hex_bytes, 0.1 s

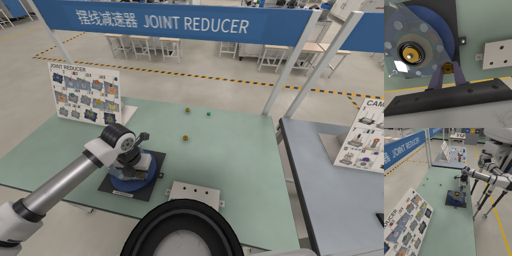R -192 531 235, 0 100 0, 99 0 -12, 24. Base. Head -9 49. Camera 1415, 0 75 66, 100 0 0

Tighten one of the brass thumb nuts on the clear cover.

80080080080080680AA42800800800800800
